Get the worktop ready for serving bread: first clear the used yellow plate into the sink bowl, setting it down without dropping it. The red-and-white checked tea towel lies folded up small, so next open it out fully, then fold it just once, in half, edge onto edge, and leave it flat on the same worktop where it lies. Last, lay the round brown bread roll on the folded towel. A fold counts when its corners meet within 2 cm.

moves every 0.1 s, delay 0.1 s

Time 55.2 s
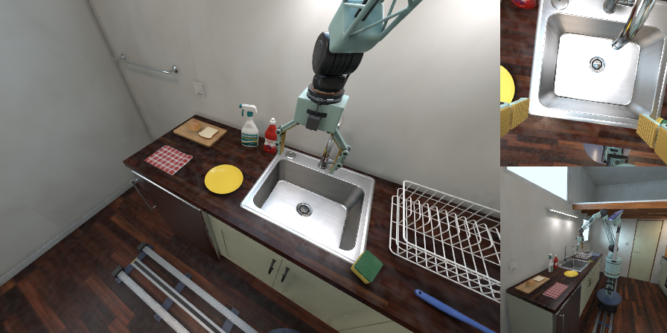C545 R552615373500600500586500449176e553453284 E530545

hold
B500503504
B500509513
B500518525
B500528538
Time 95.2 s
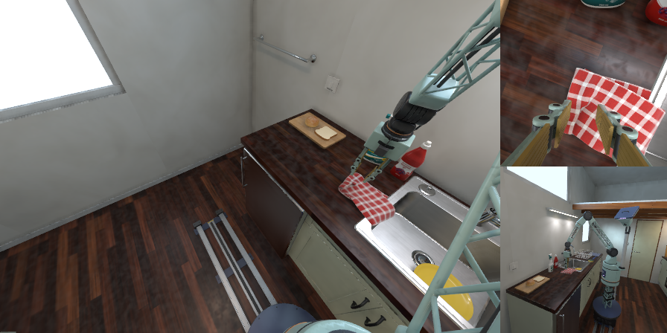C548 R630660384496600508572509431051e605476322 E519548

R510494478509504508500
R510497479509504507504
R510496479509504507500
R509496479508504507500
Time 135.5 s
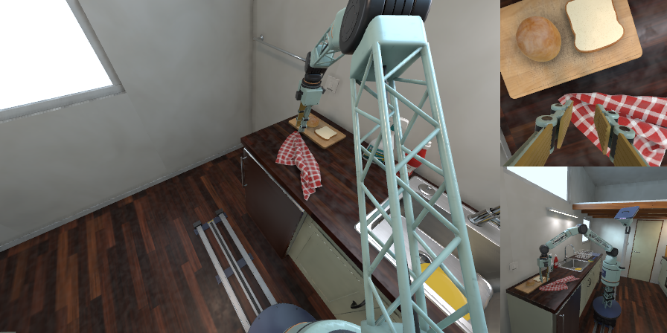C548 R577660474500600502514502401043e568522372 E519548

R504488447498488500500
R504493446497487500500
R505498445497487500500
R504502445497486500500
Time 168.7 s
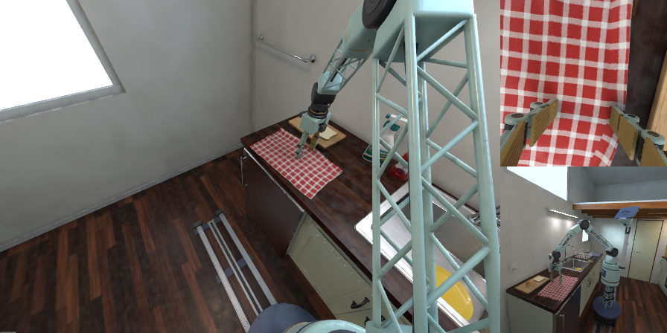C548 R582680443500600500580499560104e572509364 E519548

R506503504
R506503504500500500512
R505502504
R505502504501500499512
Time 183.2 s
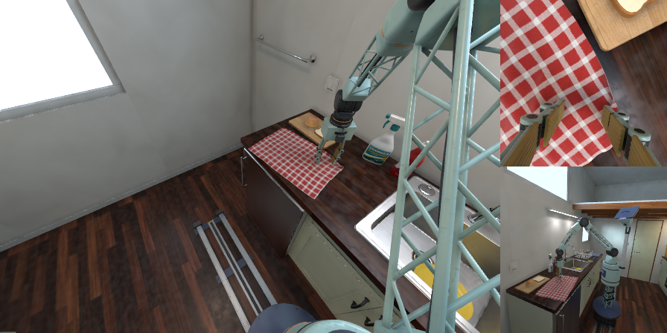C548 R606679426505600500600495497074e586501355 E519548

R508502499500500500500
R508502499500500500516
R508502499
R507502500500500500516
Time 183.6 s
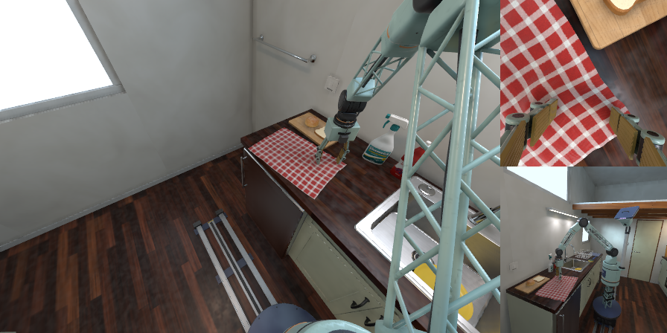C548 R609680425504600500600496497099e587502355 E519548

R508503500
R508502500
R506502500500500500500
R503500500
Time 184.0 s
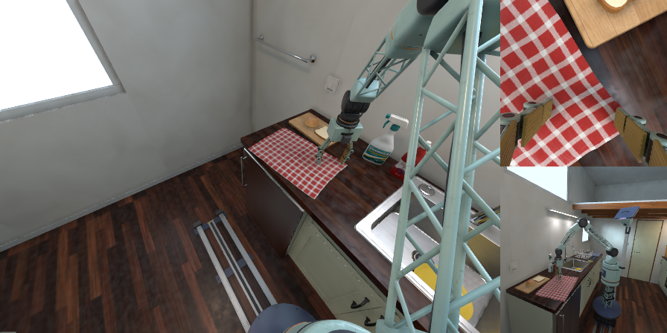C548 R612680425503600500600497497112e590503355 E519548

R502490500
R502479500500500499487
R507471500501500500500
R514471499500501501465
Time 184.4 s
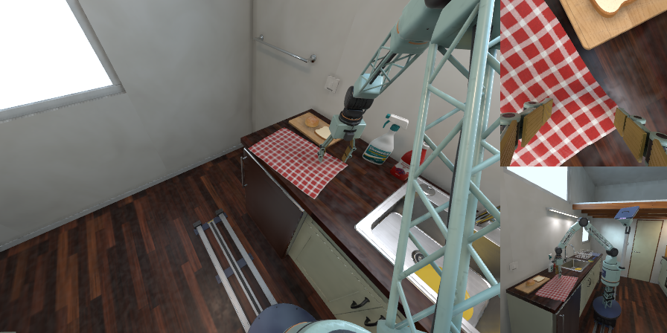C548 R614673425503600500600497497109e591498352 E519548

R521474498500502502500
R525478498500502502464
R526483498499502502500
R522486498
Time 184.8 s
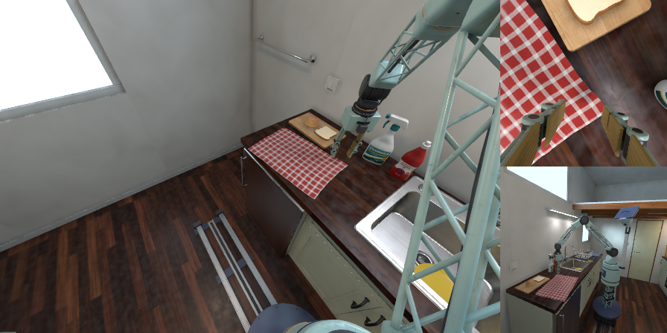C548 R622664424501600501600499495061e594494347 E519548

R513492499500501500500
hold
hold
hold
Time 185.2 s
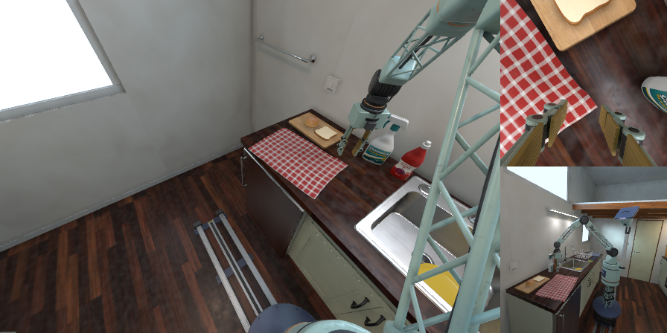C548 R627661424500600500600500493060e598493345 E519548

R500509499500500500496
R500519498500500500491
R500527496
R500526496500500500495
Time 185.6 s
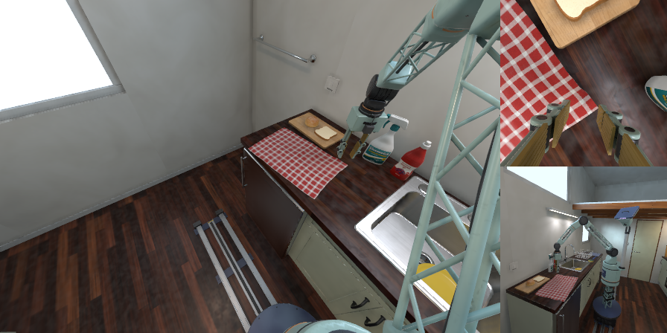C548 R627668423500600500600500493051e599497347 E519548

R500526496
R501525497
R500520497
R500514499
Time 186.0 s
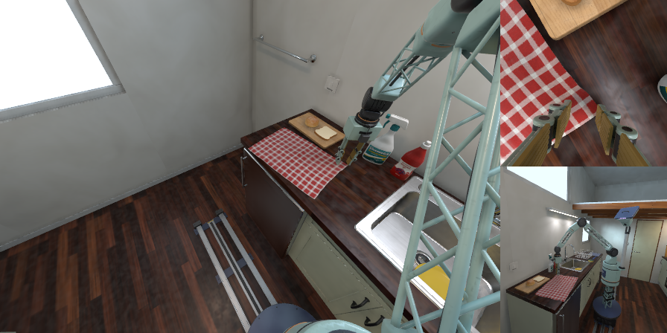C548 R627678422500600500600500493046e601502352 E519548

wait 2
R500502500
hold
R500502500500500500490
hold
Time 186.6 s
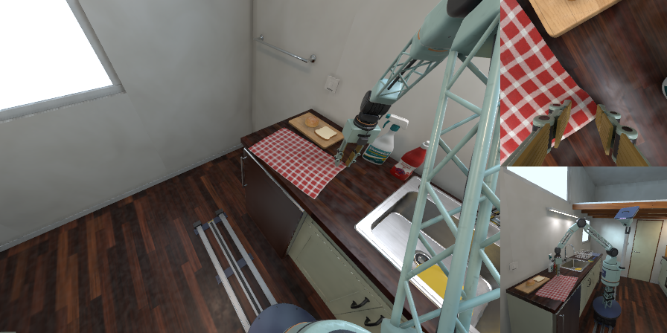C548 R627679422500600500600500493046e601503352 E519548

hold
hold
hold
hold
R500502500500500500490
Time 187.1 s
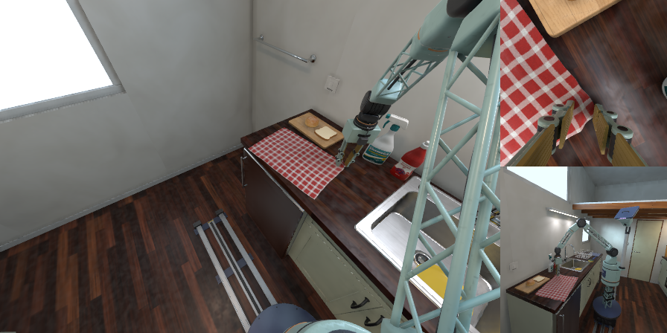C548 R627679422500600500600500493036e601503352 E519548

hold
R500502500
hold
R500502500500500500490
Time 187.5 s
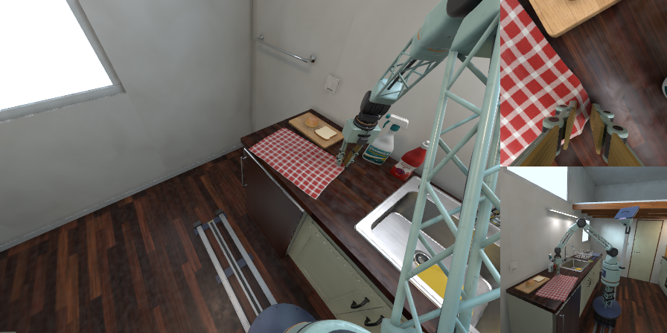C548 R627680422500600500600500493027e601503352 E519548

R500502500500500500490
R500502500
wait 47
R500502500500500500492
hold
hold
hold
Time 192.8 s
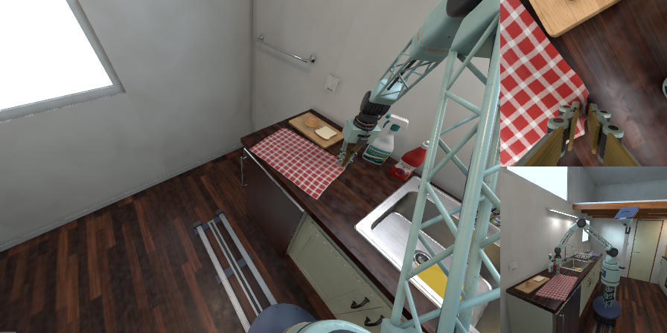C548 R627680422500600500600500493017e601503352 E519548

hold
hold
hold
R500502500
R500502500500500500495
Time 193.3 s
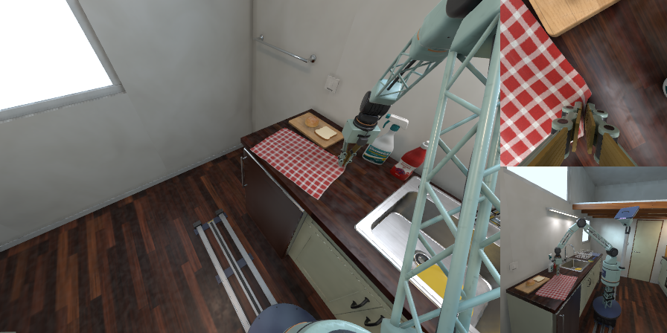C548 R627680422500600500600500493008e601503352 E519548

hold
R500502500
hold
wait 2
R498493499500493500500
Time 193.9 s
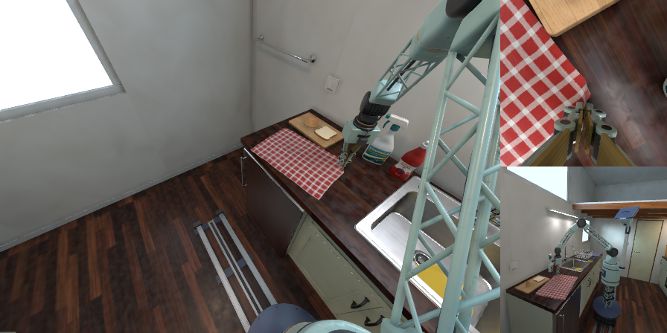C548 R627680422500600500600500493002e601503352 E519548

R496483497500487500500
R494475495500484500500
R492474493499483500500
R489476490499482501500
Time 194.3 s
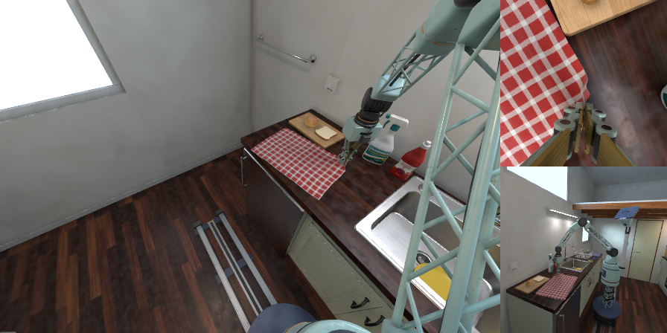C548 R625674420501600501600499509002e599498349 E519548

R486477488499482501500
R484479487499482500500
R481482485499482500500
R479484483499482500500
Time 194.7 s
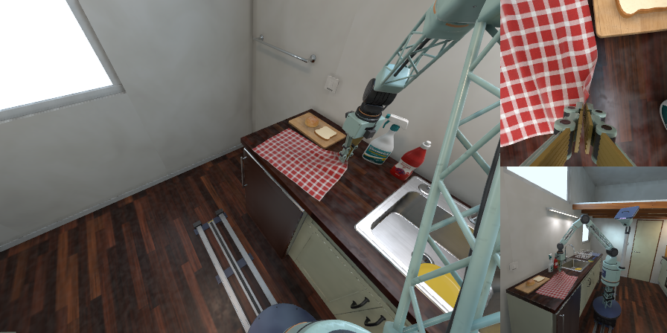C548 R620664415500600501594499535002e595490342 E519548

R478486481499482501500
R476489480498481501500
R475491479498481501500
R474495478499482501500
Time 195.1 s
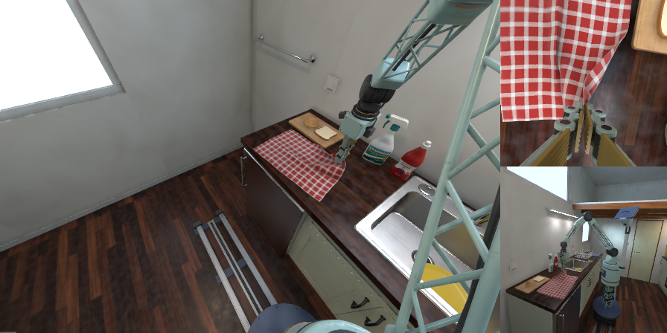C548 R610658408501600501580499560002e588482336 E519548

R474498478499482501500
R474501478499482501500
R474504479499482501500
R475507479499482501500
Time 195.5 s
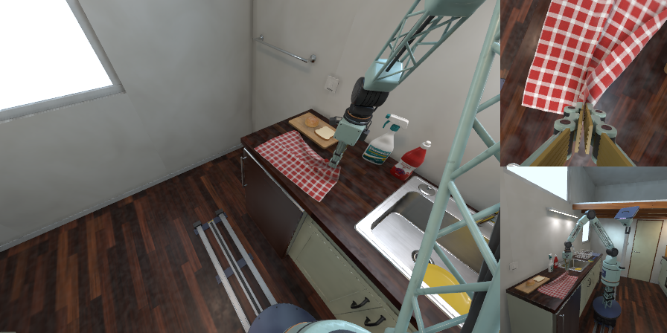C548 R599657398501600501561499579002e582476331 E519548

R475511480499482501500
R477513481499482501500
R479515482499482501500
R482517484499482500500
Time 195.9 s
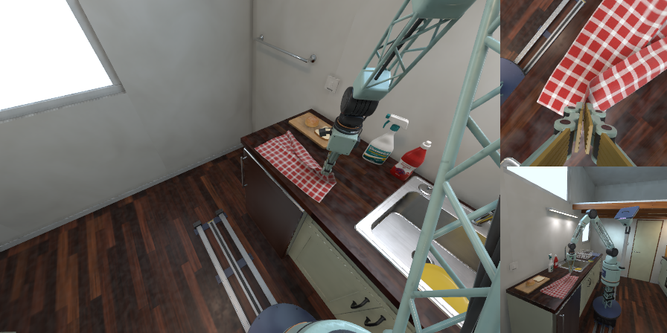C548 R588661389501600501538499593002e576475330 E519548

R484520486499482500500
R485519488499484501500
R488516490500486501500
R493509494500492501500
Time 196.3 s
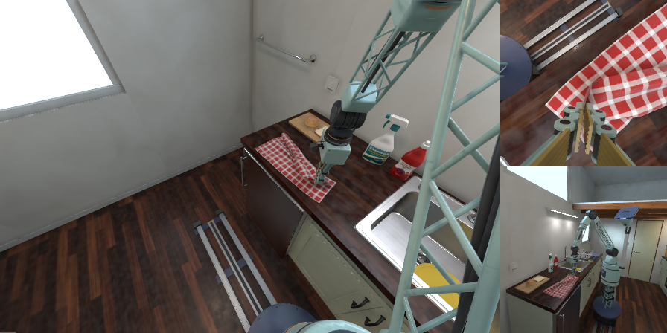C548 R581669383501600500512500599002e573477334 E519548

hold
hold
hold
hold
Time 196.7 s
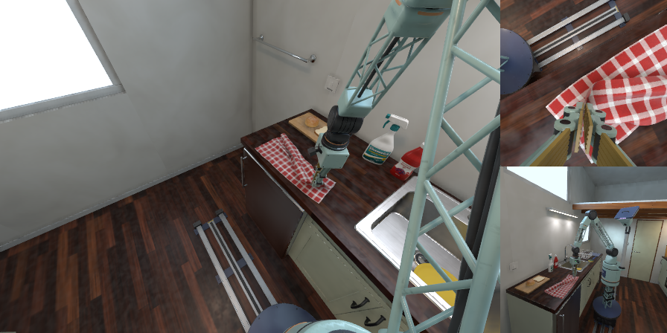C548 R579671382500600500505500600002e572478336 E519548

hold
R502504492500498500500
R504508485500497500500
R505512484500498500500
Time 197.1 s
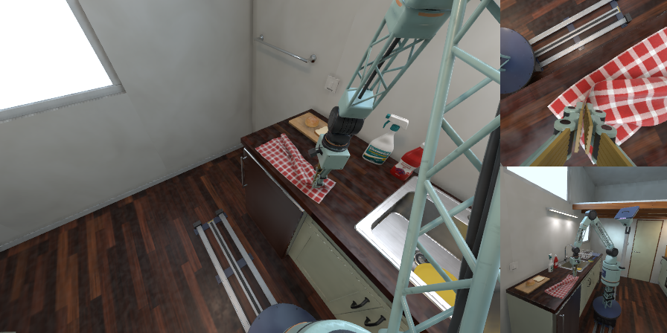C548 R580673380500600500503500600002e573479336 E519548

R504513487500498500500
R503514492
R502512496
R501507499
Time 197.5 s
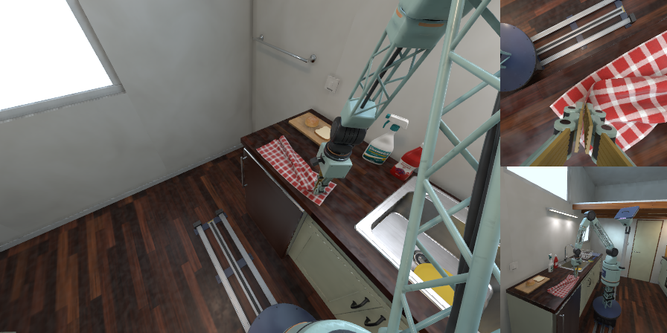C548 R581679375500600500501500600002e575482339 E519548

hold
hold
hold
R500500497500500500510
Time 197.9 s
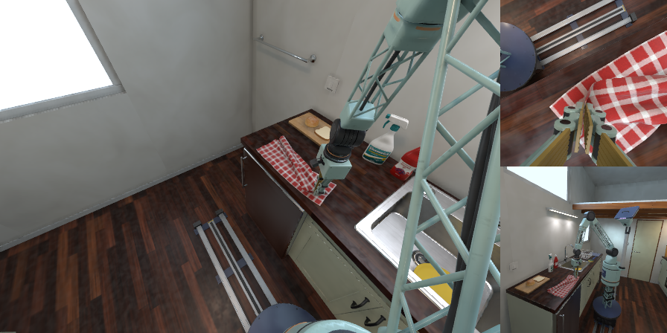C548 R581679375500600500501500600002e575482340 E519548

R500499495500500500520
R500498493
R500498492
R500499488
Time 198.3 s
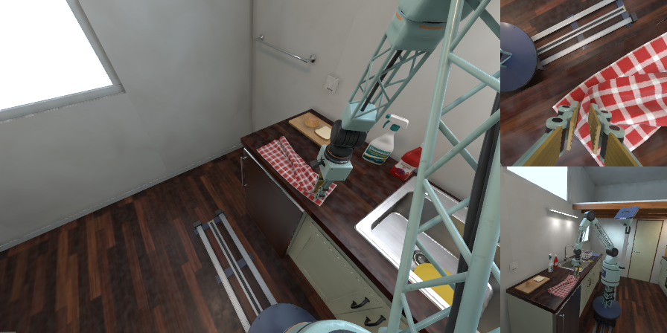C548 R581679372500600500501500600022e576481338 E519548

R500500484
R500500481
R500498481
R500490484
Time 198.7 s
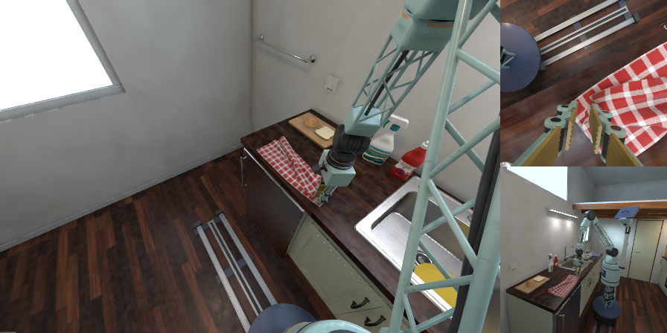C548 R581678365500600501501499600022e576479336 E519548

R500482489499500500503
R497474500499502500500
R493471512499505500500
R486475527499510500500
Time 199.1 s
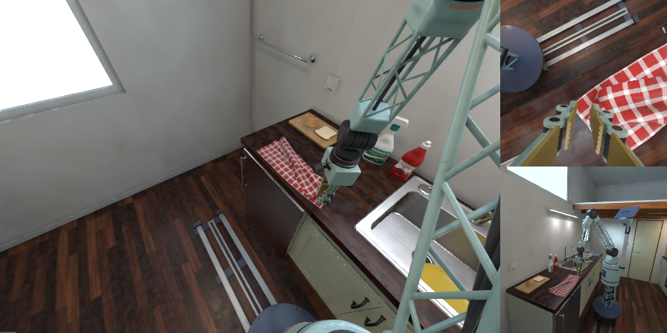C548 R581670363500600501503499600025e575474329 E519548

R480482539499514500500
R476487546499516500500
R475487547500516500500
R476487546501516501500
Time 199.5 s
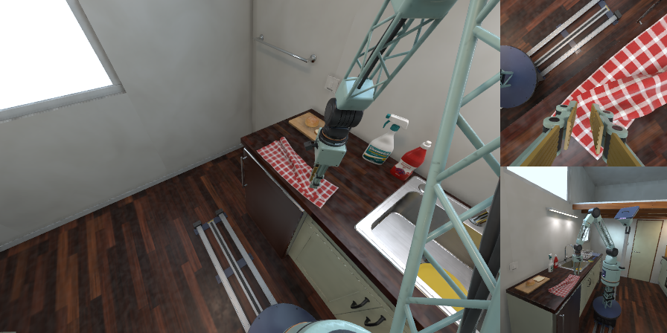C548 R572662379501600499524500597025e567471327 E519548

R477488546501516501500
R477489546501517501500
R476490546501516501497
R477493547502516501500
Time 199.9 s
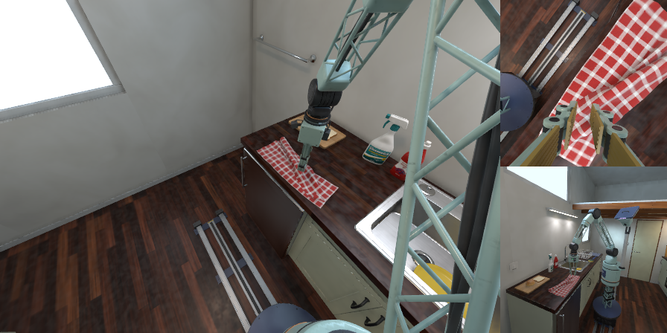C548 R562656399501600498547501588025e560474332 E519548

R478496548502517501500
R479499549502517501500
R479502549502517500500
R479505549502517500500
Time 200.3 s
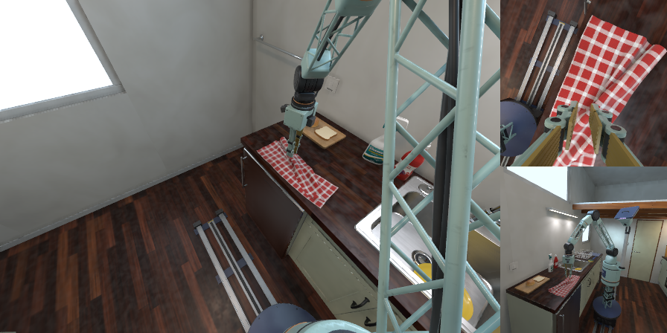C548 R552655422501600498570501572022e553484343 E519548

R480507549502517501500
R482509549503516501500
R481509549503516500500
R481510548503517500500
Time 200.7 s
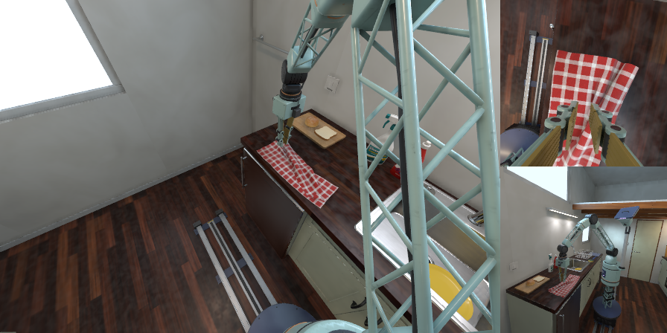C548 R543658443501600498585500552022e549497355 E519548

R482510547502516501497
R485509541502514501500
R488507533503511500500
R493504519503506500500
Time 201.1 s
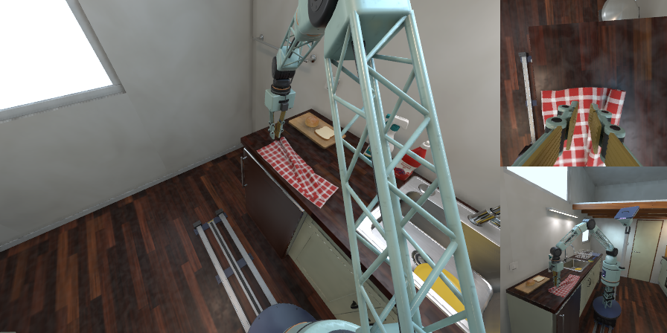C548 R537661458501600497594500535020e546508363 E519548

hold
hold
R501499499502500501500
hold
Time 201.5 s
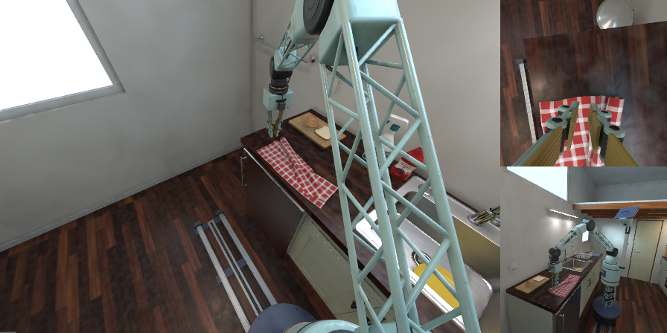C548 R536661462500600500595500531019e545510365 E519548

hold
hold
R512506501500501500510
R525511501500501500523
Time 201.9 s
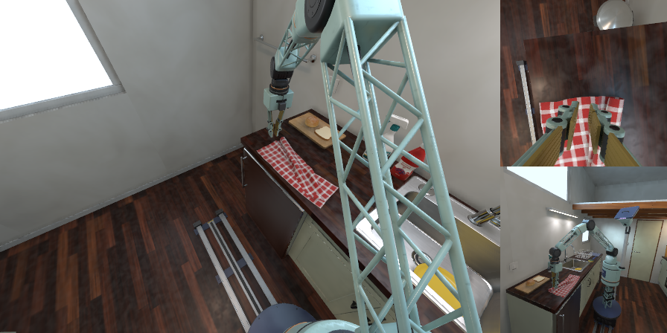C548 R536661462500600500595500531019e545510365 E519548

R535515501500502500500
R536516501500502500528
R530518502
R521521501500501500500
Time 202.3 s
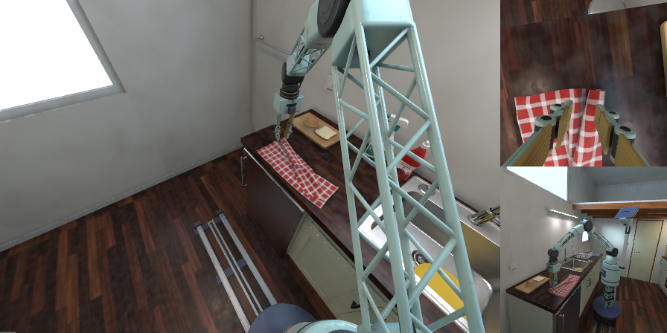C548 R551668462500600500596500529047e552513367 E519548

R510520500
R503517500
R500510500
R499504500
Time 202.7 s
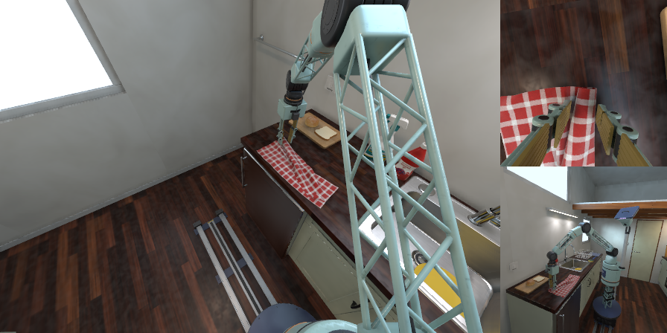C548 R555676462500600499596501528047e556518370 E519548

hold
R500500500500500500490
hold
hold
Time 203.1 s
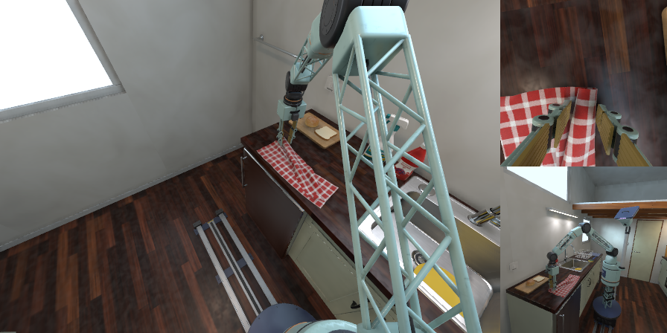C548 R555676462500600500596500528046e555518370 E519548

hold
R500500500500500500490
hold
hold
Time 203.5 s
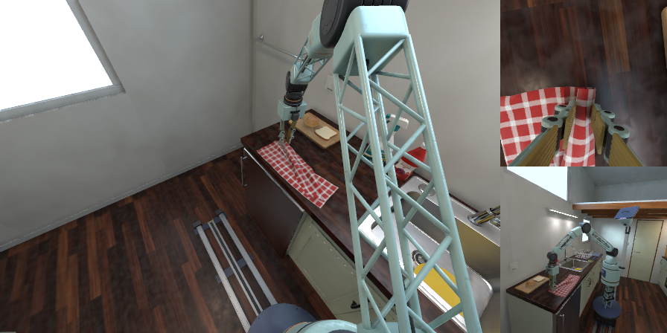C548 R555676462500600500596500528028e556518370 E519548

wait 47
R500501500500500500490
hold
hold
hold
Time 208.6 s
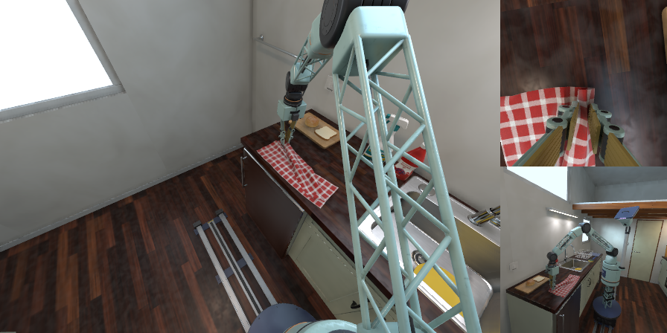C548 R555676462500600500596500528018e556518370 E519548

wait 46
R500500500500500500491
hold
hold
hold
hold
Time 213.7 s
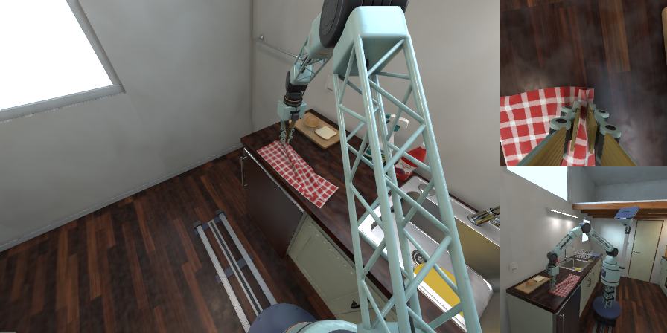C548 R555676462500600500596500528007e556518370 E519548

hold
hold
hold
hold
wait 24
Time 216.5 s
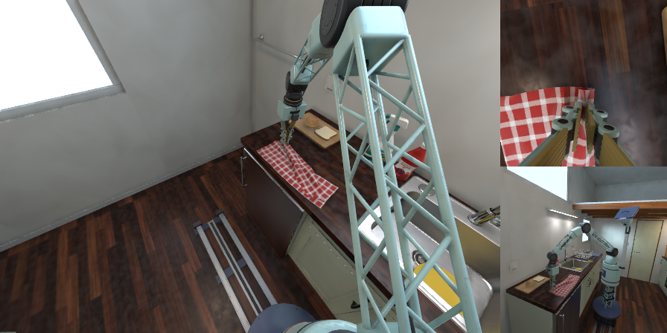C548 R555676462500600500596500528007e556518370 E519548

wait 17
R500500500500500500495
hold
hold
R500501500
hold
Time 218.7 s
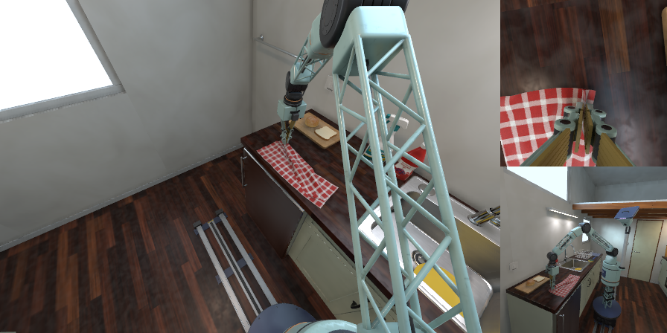C548 R555676462500600500596500528002e556518370 E519548

hold
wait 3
R497489499
R493477497
R488471493500497499500
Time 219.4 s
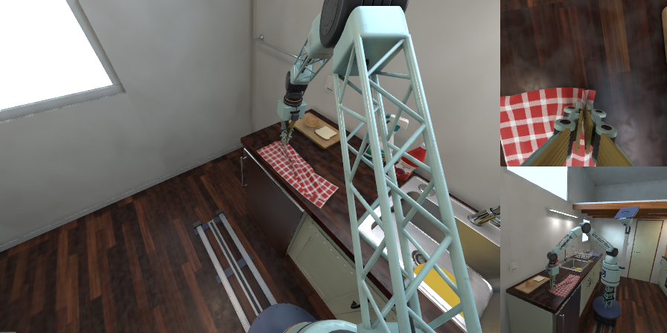C548 R554674462500600500596500528002e555515368 E519548

R484474491500495499500
R482479490499495500500
R483483492499495500500
R490492495
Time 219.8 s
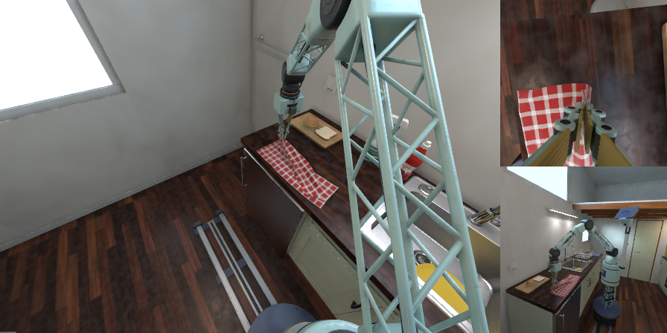C548 R548664459501600501594499533002e551508364 E519548

hold
hold
hold
hold
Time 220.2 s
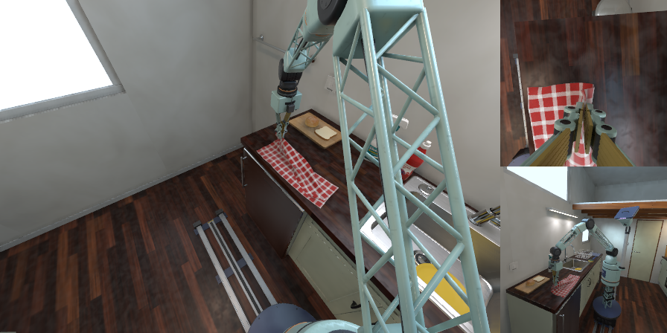C548 R545662458501600500593499536002e550507363 E519548

R499500500500499500500
R496498497498498504500
R489496494495496510500
R485495491492495515500
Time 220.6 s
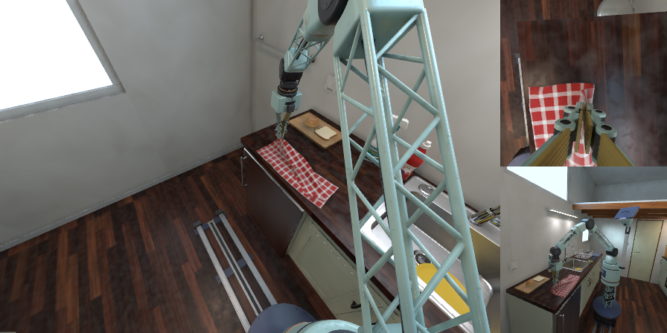C548 R545661457499600499593501537002e551507363 E519548

R482496490491494517500
R482498490490494518500
R482501490490494519500
R482505490491495519500
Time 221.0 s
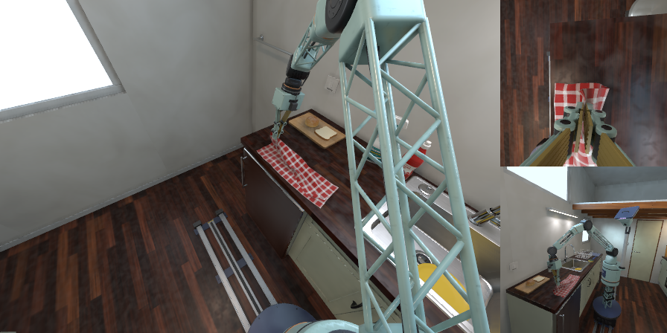C548 R537660453476596485586528544002e557514368 E519548

R482509489491495519500
R482510489491495519500
R483512490491496518500
R487509492493497514500
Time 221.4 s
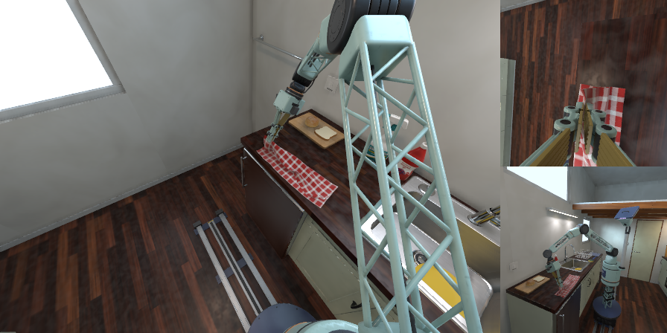C548 R530662449458587473574550545002e562524373 E519548

R494505496
R499501499499500503500
hold
hold
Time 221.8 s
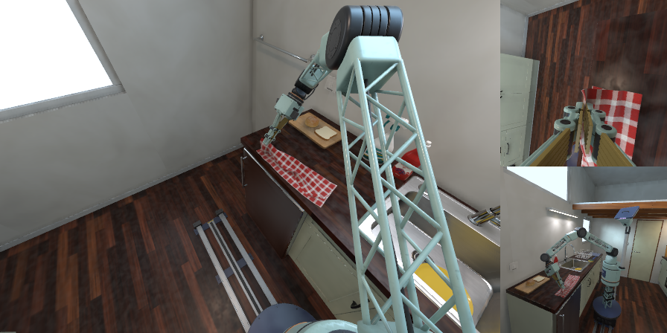C548 R527665447448579467566561543002e565532377 E519548

hold
hold
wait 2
R499501500
R499509500
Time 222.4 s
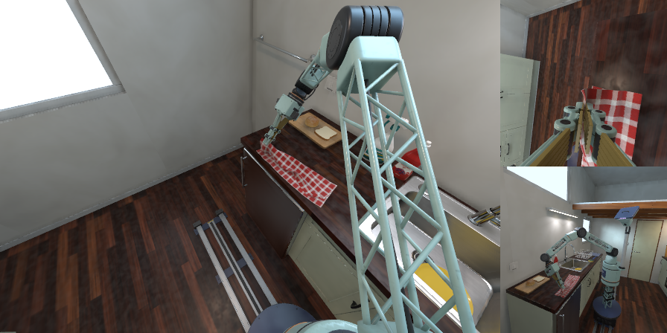C548 R527665447448579467566561543002e565532377 E519548

R501517502500500499500
R508518506501500498500
R515513510503500496500
R519510512506500493500
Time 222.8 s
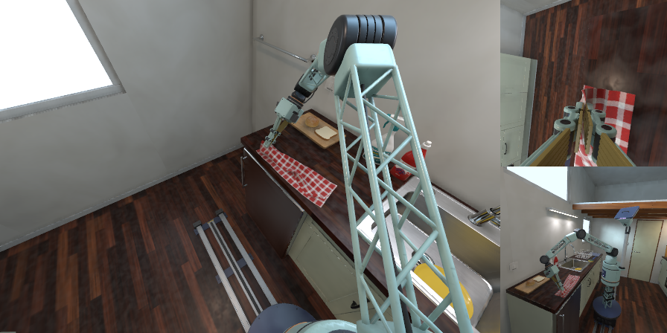C548 R529671448450580467567560544002e565536379 E519548

R519510513508501489500
R517509511509501485500
R514508509510501483500
R511507507511502481500
